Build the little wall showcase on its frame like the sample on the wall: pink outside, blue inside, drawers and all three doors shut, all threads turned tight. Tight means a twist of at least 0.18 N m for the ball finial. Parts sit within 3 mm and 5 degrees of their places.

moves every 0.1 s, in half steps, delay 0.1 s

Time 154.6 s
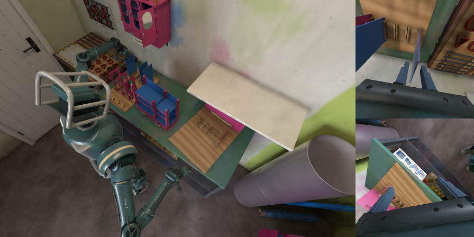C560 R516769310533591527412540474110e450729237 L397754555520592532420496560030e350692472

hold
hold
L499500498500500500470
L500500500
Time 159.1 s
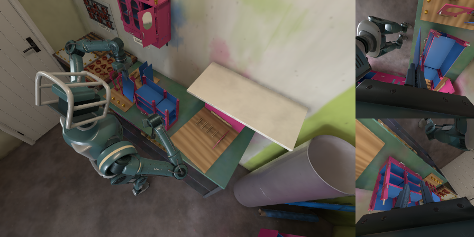C560 R460729380479587544405493469028e506729304 L426699435507598479567511574003e351665465

R452452561487498485500e510382614 L549578433493532486500
R458476555489498488500e494410588 L548578436494532487500
R474508540e493458543 L548580436494532487500
R490526521500500500500e495500513 L550578435494532487500
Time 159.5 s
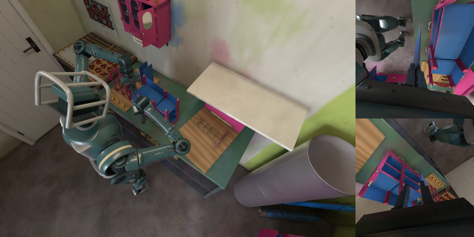C560 R451721393488593535405500468028e508706329 L437716421510596473583507555003e361667467

R498518508 L550576435494530487500
L546570443494528487500
R500500500 L534554458495522489500
L523536473497514492500
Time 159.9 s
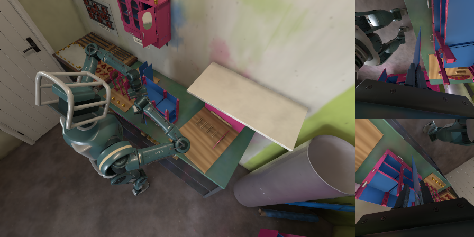C560 R450725395488593535405500468028e508706331 L447732407512593465594501534003e378673468

L511516488499508496500
hold
hold
hold
L500500500
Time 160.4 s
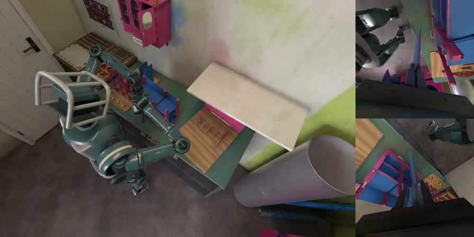C560 R450725395488593536405500468028e508706331 L448735405513593465595499531003e380674468

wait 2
R501510509502500499500
R504522517
R501530519502502499500
R497534517
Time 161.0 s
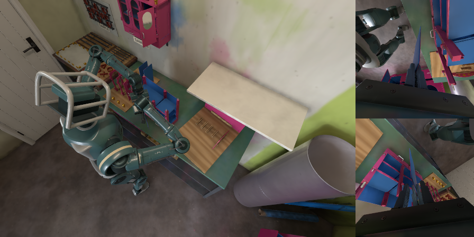C560 R451727396488593536405500468028e508708331 L448735405513593465595499531003e380674468

R496532512
R497524509
R498512504
hold
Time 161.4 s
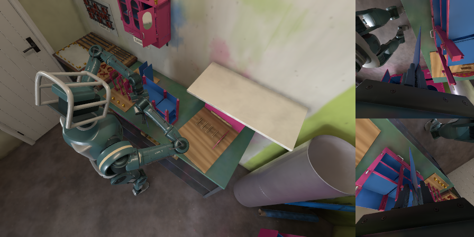C560 R450733399489592537405501469028e507711332 L448735405513593465595499531003e380674468

R500500500
R500500500500500500472
hold
hold
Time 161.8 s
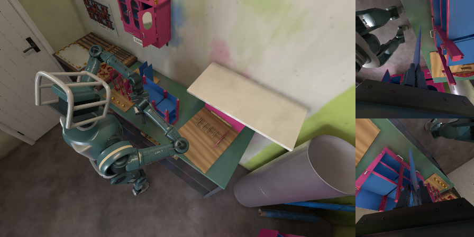C560 R450734399489592537405501469018e507712332 L448735405513593465595499531003e380674468

hold
hold
hold
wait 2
L500500500500498500519
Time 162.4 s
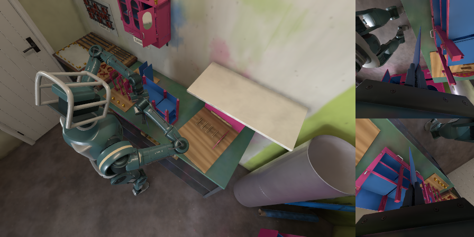C560 R450734399489592537405501469003e507712332 L448735405513593465595499531003e380674468

hold
L500500500500500500500
hold
hold
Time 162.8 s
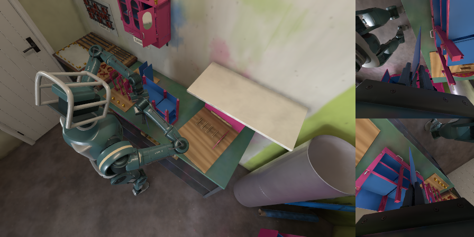C560 R450734399489592537405501469003e507712332 L448735405513593465595499532022e380674468

hold
L498490504
L495470511
L492448524e473482499
L489432537e461478500
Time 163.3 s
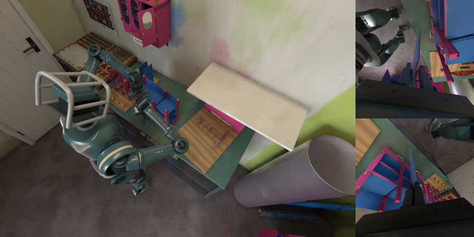C560 R450734399489592537405501469003e507712332 L448730407513593465595499531022e379674468

R503488498500504500500 L483438557504498499500
R508472494499510503500 L478462582509498496500
R516450492499518506500 L476482596512498497500
R525430488500528510500 L475492602512498497500e438512505
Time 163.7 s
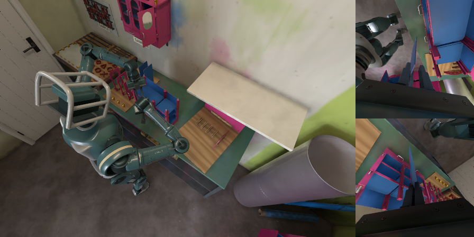C560 R452728398490592537403499476003e507709331 L443719424515594470594495533022e365673469

R532416486498532511500 L475494602514496495500
R534412486497534509500e510430483 L475494602514496495500
R535410491497536507500e507414481 L476492601512496497500
R538408496498536504500e501408480 L475494602512496497500
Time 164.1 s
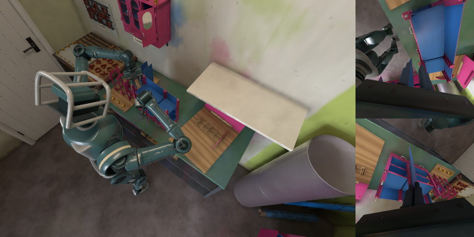C560 R459709396493592537400491501003e509695328 L438718446519596479593489535022e354676470

R543408500496534501500e495406479 L475494602514496495500
R547408505493534500500e487398480 L476492603515496497500
R550410510493536497500e477398484 L476492601515496497500
R553414515494536494500e469398482 L477494595512498497500
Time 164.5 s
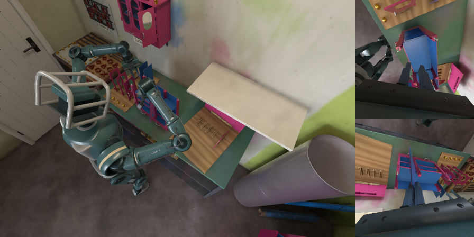C560 R467692396500594534403491524003e508679325 L433716465522597488592484536022e348678469

R558420521496534493500e464412493 L480494581509498496500
R562430528497534492500e462426501 L484496559508498497500
R569446538500534493500e465444512 L490498536506498498500
R577462549505534489500e471464522 L497498514
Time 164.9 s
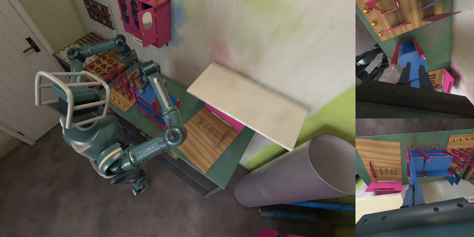C560 R482675402514595529414497552003e499657324 L429715481524597495591479536022e344680469

R571488548507530488500e484486526
R553520539504522492500e498506518
R533540524504512495500
R514544510
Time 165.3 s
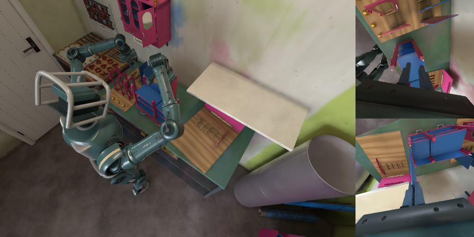C560 R494676410524593528424500565003e497656328 L429715482524597495591479536022e344680469

R501534502
R497514499500500500500
hold
hold
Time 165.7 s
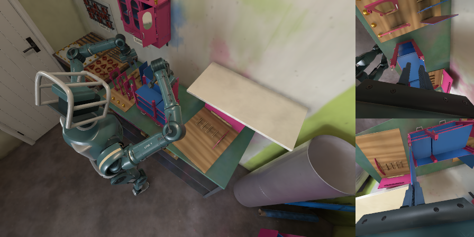C560 R495681411525592529425500566003e499659328 L429715482524597495591479536022e344680469

R500500500
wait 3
R501504502
R503510505
R503516505
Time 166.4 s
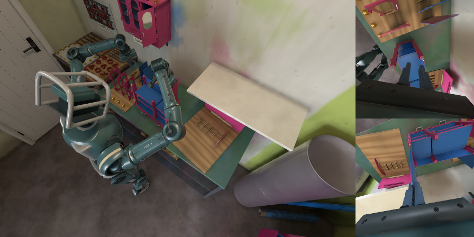C560 R495682411525592529425500566003e499660328 L429715482524597495591479536022e344680469

R499518503
R500518500
R500516500 L500500500
R500510500
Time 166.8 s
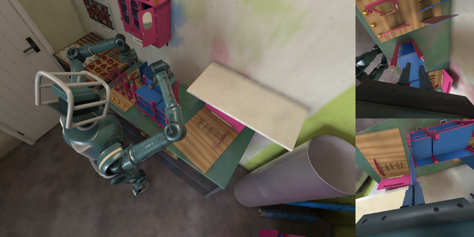C560 R495685411525592529425500566003e500661328 L429715482524597495591479536022e344680469

hold
hold
hold
R499522498
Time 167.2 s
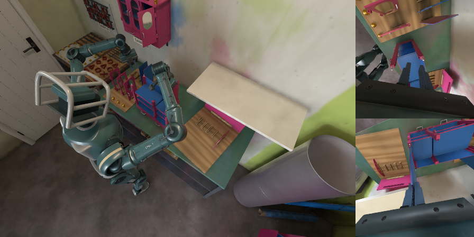C560 R495687411525592529425500566003e500662328 L429715482524597495591479536022e344680469

R499548498
R499572498e517528489
R499584498500502500500e517530489
R499590498
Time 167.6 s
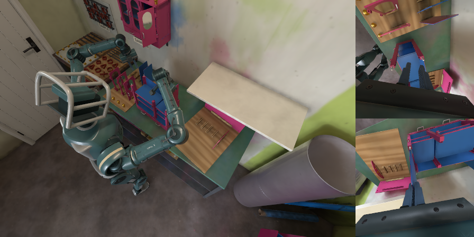C560 R495699411525592529425500566003e503666327 L429715482524597495591479536022e344680469

R499588498
R499588498
R499588498502500499500
R499590498e511534498
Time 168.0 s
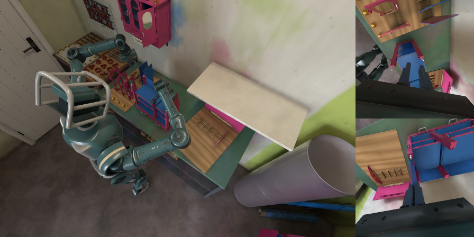C560 R495718411526592529425500566003e506674326 L429715482524597495591479536022e344680469

R499586498
R499578498
R499568498
R497546499
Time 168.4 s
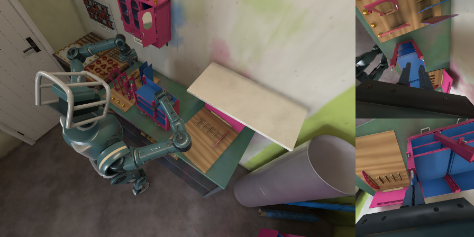C560 R495736411526592530425500566003e509682325 L429715482524597495591479536022e344680469

R499526498
R499510498
hold
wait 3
R499502498498500501517
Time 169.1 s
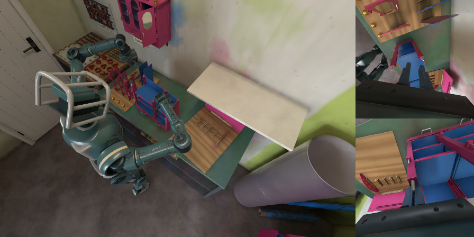C560 R495741411526592530425500566003e509686326 L429715482524597495591479536022e344680469

hold
hold
hold
hold
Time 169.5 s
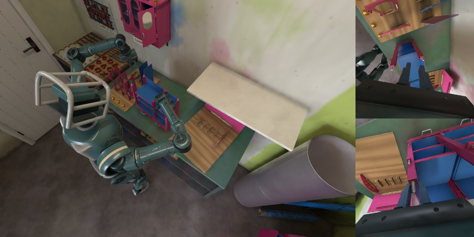C560 R495742411526592529425500566020e509686326 L429715482524597495591479536022e344680469

hold
R496488498
R492468491
R496448476499498498500
R508436458498498497500
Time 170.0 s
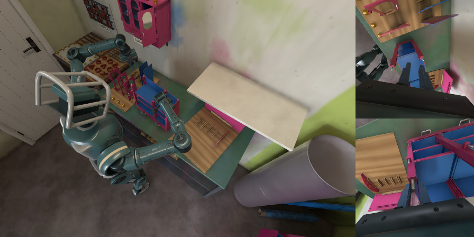C560 R494739410526592529425500566020e509685325 L429715482524597495591479536022e344680469

R528436442496496493500e502464443
R548446431493494493500e503472430
R561454425493494493500e502482421
R564456423494498494500
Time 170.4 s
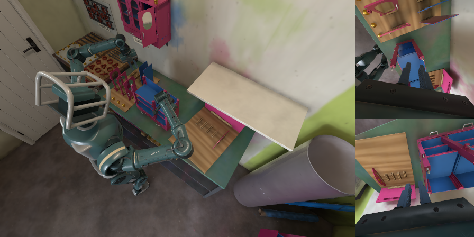C560 R501724397529592527423506563020e510677309 L429715482524597495591479536022e344680469

R561454422495500496500
R558452425496502498500
R558454425497504499500
R559454424
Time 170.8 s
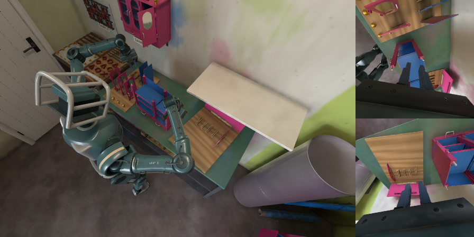C560 R512716382531592524423510563020e509677296 L429715482524597495591479536022e344680469

R558454422501504502500e483504429
R557452423502506503500e481504433
R556454426504506502500e480506439
R553454428506504501500
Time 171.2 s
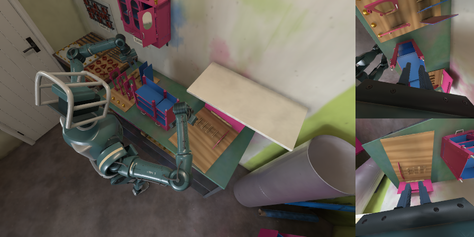C560 R525706365530592524425508565020e506678281 L429715482524597495591479536022e344680469

R545462438506502501500
R535472455504502502500
R522484475503502501500
R509494492
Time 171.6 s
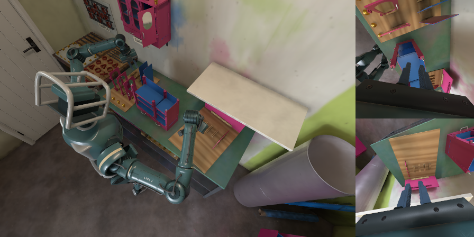C560 R534697352530592527426504567020e502680272 L429715482524597495591479536022e344680469

R502498499
hold
hold
B500498502
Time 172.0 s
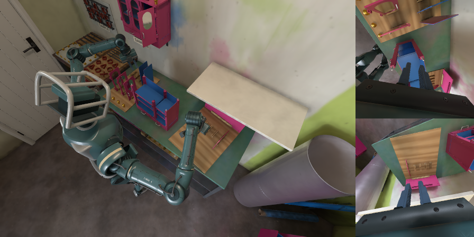C560 R536696351530591528426504567020e502680271 L429715482524597495591479536022e344680469

B501493508
B502486517
B504479526
B505473534
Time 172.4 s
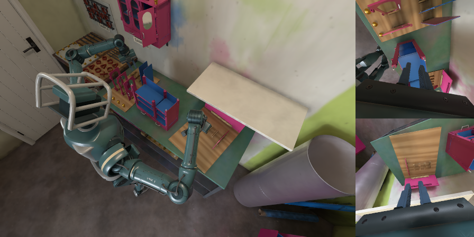C560 R538696353529591529424504565020e506680272 L427715480525597496590479539022e343680466

B506469539
B506467540
B506467540
B506469539
